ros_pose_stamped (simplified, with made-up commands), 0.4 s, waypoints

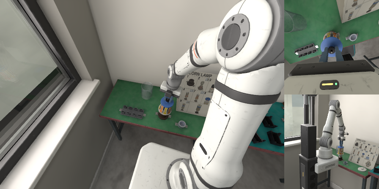R 434 145 956, 0 0 -100, -19 -98 0, 22. Base. Camera -5 172 1547, 58 18 -80, 30 -95 0
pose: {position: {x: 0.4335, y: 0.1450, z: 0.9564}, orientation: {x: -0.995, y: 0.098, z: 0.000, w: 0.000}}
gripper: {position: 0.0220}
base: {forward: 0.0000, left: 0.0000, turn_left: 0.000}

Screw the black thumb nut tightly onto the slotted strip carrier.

pose: {position: {x: 0.4323, y: 0.1455, z: 0.9561}, orientation: {x: -0.843, y: 0.538, z: -0.002, w: 0.001}}
gripper: {position: 0.0000}
